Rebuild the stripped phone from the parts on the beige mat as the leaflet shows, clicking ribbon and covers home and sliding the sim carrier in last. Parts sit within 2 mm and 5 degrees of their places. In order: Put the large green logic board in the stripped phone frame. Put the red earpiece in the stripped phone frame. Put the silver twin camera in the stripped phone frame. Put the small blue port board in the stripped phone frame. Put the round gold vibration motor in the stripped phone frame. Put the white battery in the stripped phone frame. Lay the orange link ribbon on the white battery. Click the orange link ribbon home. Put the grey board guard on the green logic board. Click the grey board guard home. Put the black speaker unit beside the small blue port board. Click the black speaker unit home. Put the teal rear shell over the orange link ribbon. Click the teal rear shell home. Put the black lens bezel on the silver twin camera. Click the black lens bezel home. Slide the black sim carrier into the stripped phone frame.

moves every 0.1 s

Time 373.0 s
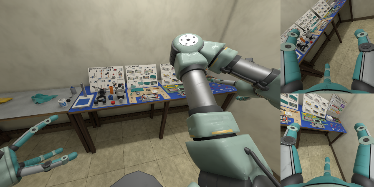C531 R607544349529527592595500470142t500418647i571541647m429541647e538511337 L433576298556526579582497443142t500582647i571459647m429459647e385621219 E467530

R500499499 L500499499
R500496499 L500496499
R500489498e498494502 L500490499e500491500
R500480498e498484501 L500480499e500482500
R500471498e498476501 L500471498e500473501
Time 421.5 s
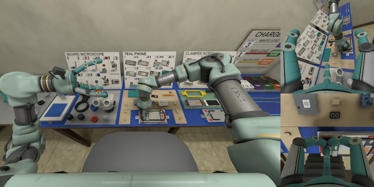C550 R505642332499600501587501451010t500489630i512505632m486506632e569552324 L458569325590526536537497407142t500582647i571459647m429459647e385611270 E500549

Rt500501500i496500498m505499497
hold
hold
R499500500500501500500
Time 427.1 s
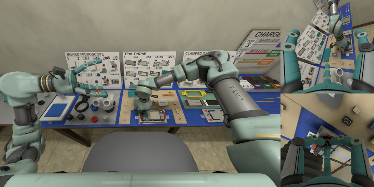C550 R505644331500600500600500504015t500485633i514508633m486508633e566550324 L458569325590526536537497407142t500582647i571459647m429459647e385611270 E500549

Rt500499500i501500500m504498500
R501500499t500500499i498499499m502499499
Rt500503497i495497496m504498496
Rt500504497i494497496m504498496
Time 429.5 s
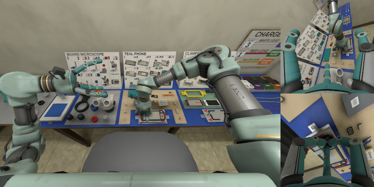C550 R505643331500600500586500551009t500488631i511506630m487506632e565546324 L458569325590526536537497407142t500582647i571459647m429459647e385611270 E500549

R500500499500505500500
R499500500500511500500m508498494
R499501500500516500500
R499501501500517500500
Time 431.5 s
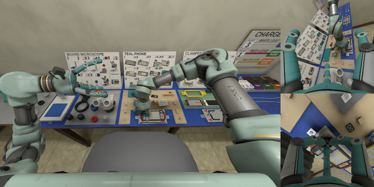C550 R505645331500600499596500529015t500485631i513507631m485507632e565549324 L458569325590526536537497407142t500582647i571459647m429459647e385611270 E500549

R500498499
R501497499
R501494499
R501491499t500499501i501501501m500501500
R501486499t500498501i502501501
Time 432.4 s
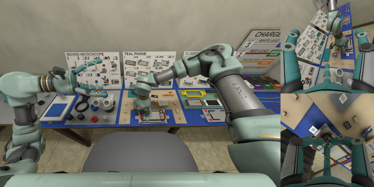C550 R505639331500600500596500529019t500483632i515509632m485508632e565545324 L458569325590526536537497407142t500582647i571459647m429459647e385611270 E500549

hold
hold
Ri500500501
R500499499501501500500t500498500i502501501m498501500
R501500499501510500500
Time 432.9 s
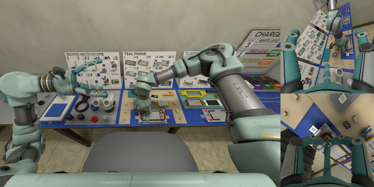C550 R505638331500600500596500529021t500481633i516509633m484509632e565545324 L458569325590526536537497407142t500582647i571459647m429459647e385611270 E500549

R502501500500520500500
R503502500500530500500
R503502501500535500500
R503503501500538500500
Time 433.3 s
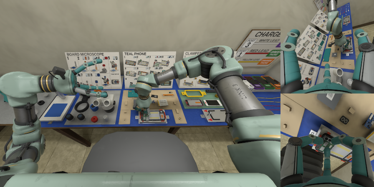C550 R505639331500600500600500498023t500480633i517510633m483510632e566547324 L458569325590526536537497407142t500582647i571459647m429459647e385611270 E500549

R503503502500538500500
R503502501500536500500
R502502500500532500500
R502501500501522500500
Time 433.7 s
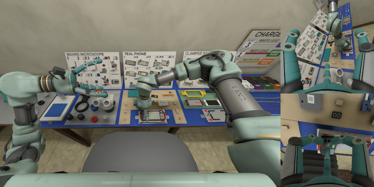C550 R506640332500600499592499460023t500480633i517510633m483510632e568550324 L458569325590526536537497407142t500582647i571459647m429459647e385611270 E500549

hold
hold
hold
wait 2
R501504499500499501500
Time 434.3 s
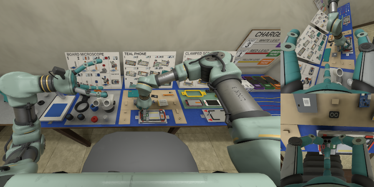C550 R506641332500600500589500454023t500480633i517510633m483510632e568551324 L458569325590526536537497407142t500582647i571459647m429459647e385611270 E500549

R501508498499498501500
R501511498
R501509499
R501506499500499500500
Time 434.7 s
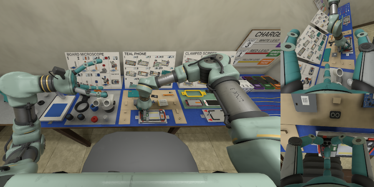C550 R506644332500600499589500455023t500480633i517510633m483510632e568553324 L458569325590526536537497407142t500582647i571459647m429459647e385611270 E500549

hold
hold
hold
Rt500505500i496498500m504498500
hold
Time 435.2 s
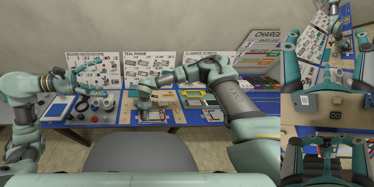C550 R506644332500600499590500456021t500481632i516509632m483509632e568554324 L458569325590526536537497407142t500582647i571459647m429459647e385611271 E500549

Rt500505500i496498500m504498500
Rt500504500i496498500m504498500
Rt500499500i500500501m502499500
Rt500500499i498498498m502499498
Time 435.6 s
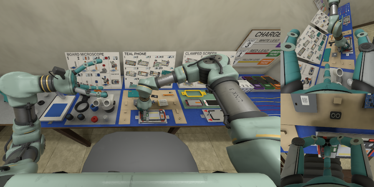C550 R506644332500600499590500456015t500485633i514508633m487508633e568553324 L458569325590526536537497407142t500582647i571459647m429459647e385611271 E500549

Rt500503497i495497496m505497496
Rt500505497i493496495m507496495
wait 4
R501498499
R501496499
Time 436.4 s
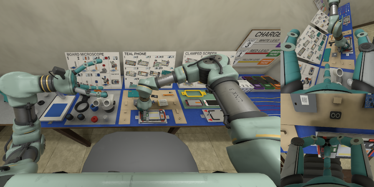C550 R506644332500600499590500456014t500485632i514507632m487507632e568554324 L458569325590526536537497407142t500582647i571459647m429459647e385611271 E500549

R500495499500502500500
R499494499500504500500
R499495499500505500500
hold
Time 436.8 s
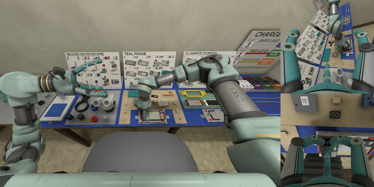C550 R505643332500600499588500453014t500485632i514507632m487507632e568553324 L458569325590526536537497407142t500582647i571459647m429459647e385611270 E500549

R500497499
hold
hold
hold
R501500499501500502500
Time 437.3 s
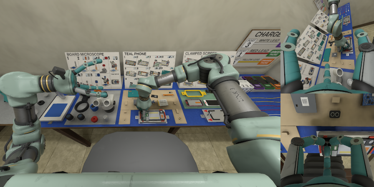C550 R505643332500600499588500452014t500485632i514507632m487507632e568553324 L458569325590526536537497407142t500582647i571459647m429459647e385611270 E500549

R501502498502499502500m506497496
R501504498502499502500
R501504498
hold
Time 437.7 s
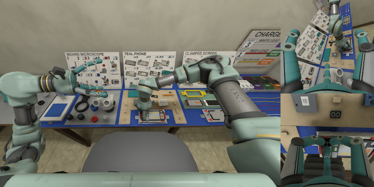C550 R505644332498600501588502452014t500485632i514507632m487507632e569554324 L458569325590526536537497407142t500582647i571459647m429459647e385611270 E500549

hold
R501500499
hold
Rt500505496i492497495m505497497
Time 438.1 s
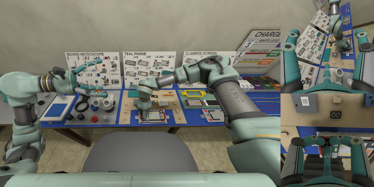C550 R505644332498600501588502452014t500485632i514507632m487507631e569554324 L458569325590526536537497407142t500582647i571459647m429459647e385611270 E500549

hold
Rt500503498i496498498m502498499
Rt500500501i500499500m501500500
Rt500498500i501501500m499501500
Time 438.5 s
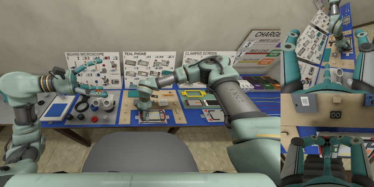C550 R505644332498600501588502452014t500484633i514507632m487507632e569554324 L458569325590526536537497407142t500582647i571459647m429459647e385611270 E500549

Rt500497500i503502500m497502500
hold
Rm498501500
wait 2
R501498499i502501501
R501497499
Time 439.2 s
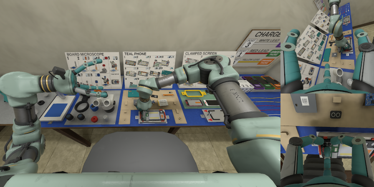C550 R505644332498600501588502452020t500482632i517508632m485509632e569554324 L458569325590526536537497407142t500582647i571459647m429459647e385611270 E500549

R501494499
R501491499
R501487499i499500500
R501483499m499500501
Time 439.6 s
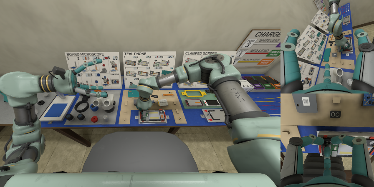C550 R505642332498600501588502452021t500481632i518509633m485509632e570553324 L458569325590526536537497407142t500582647i571459647m429459647e385611270 E500549

R501483499
hold
hold
R501497499
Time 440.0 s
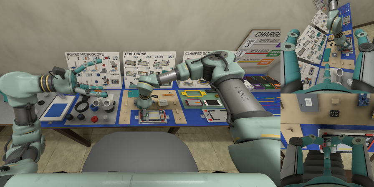C550 R505638332498600501588502452021t500481632i517509633m484509632e570550323 L458569325590526536537497407142t500582647i571459647m429459647e385611271 E500549

hold
hold
R505495502509500507500t500496500i503502500m496503500
R510492505517500514500t500495500i504503500m495503500
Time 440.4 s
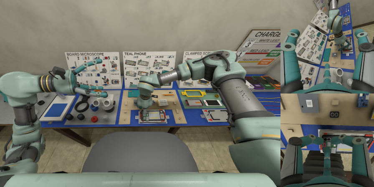C550 R506638332495600505588507453025t500479633i518510633m482510632e571550323 L458569325590525536537497407142t500582647i571459647m429459647e385611270 E500549

R516490509526500520500
R521491512531499523500m498501500
R527494520532499521500
R532498527528499515500
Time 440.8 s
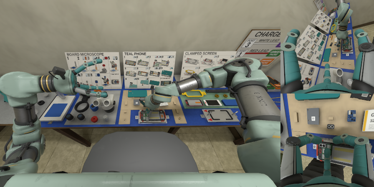C550 R512636339473589536583541461031t500476632i521512633m479512632e590554318 L458569325590526536537497407142t500582647i571459647m429459647e384611271 E500549

R533503532512499502500
R531508532495499490500e504489499
R525512530479500481500e481486511
R519515526469500478500e463491518
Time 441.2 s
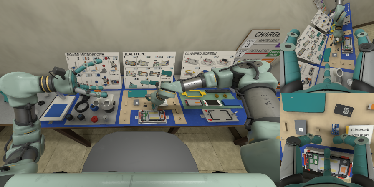C550 R522639349482593532587530460032t500476632i521512633m479512632e595554315 L458569325590526536537497407142t500582647i571459647m429459647e384612270 E500549

R513517518467499480500
R508517512471499484500
R504513506480499490500
hold
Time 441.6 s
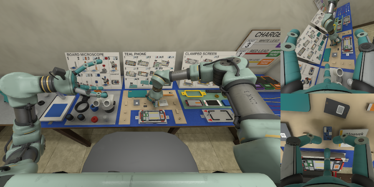C550 R526645352499600502590502456032t500476632i521512633m479512632e583554320 L458569325590526536537497407142t500582647i571459647m429459647e385612270 E500549

hold
hold
hold
hold
R500499502498510500500t500498500i501501500m498501500
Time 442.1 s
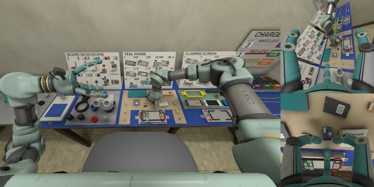C550 R526646352500600500590500456032t500476632i521512633m479512632e580555321 L458569325590526536537497407142t500582647i571459647m429459647e384612270 E500549

R500499504496521499500
R500498506495532499500i501501500
R500498506494537498500
R500499506494540497500
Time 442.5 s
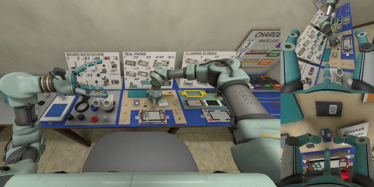C550 R525646354500600495574497432035t500475632i522513633m478513633e579556321 L458569325590526536537497407142t500582647i571459647m429459647e385612270 E500549

R500499505493541496500
R500500506494541495500
R500499506494541495500
R500500506495537495500
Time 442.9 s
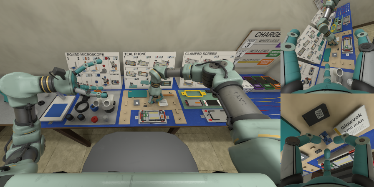C550 R525646356501599487536488408035t500474632i522513633m477513633e575559322 L458569325590526536537497407142t500582647i571459647m429459647e385612270 E500549

R500501505495532495500
R501501503497522497500
R501500502498512498500
R501499500
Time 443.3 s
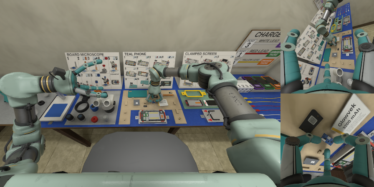C550 R525647358501598483507483402035t500474632i522513633m477513633e572561323 L458569325590526536537497407142t500582647i571459647m429459647e385612270 E500549

hold
hold
R501501497501500501500
R502504495501500503500
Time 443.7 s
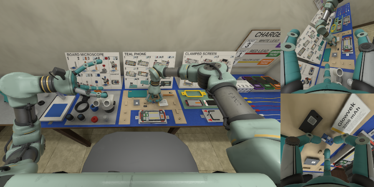C550 R525647358501598483506483402035t500474632i522513633m477513633e572561323 L458569325590526536537497407142t500582647i571459647m429459647e385612270 E500549

R502508495
R502509496
R501507498
hold
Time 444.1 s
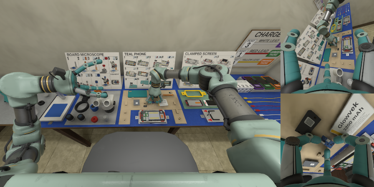C550 R525650357499599483507483402035t500474632i522513633m477513633e573563322 L458569325590526536537497407142t500582647i571459647m429459647e384612270 E500549

hold
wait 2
Rt500506500i496497500m504498500
R500499498
R500499498499501500500i495497500m504498500
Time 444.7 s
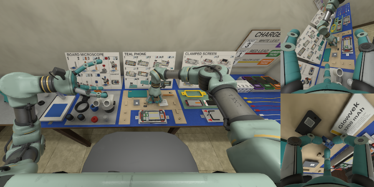C550 R525650357499599483507483402028t500479632i519511633m480512633e573563322 L458569325590526536537497407142t500582647i571459647m429459647e385612270 E500549

Rt500503500i496498500m504498500
Rm504498500
R500498499500500500500t500499499i498499498m502499498
Rt500500499i496498497m504498497
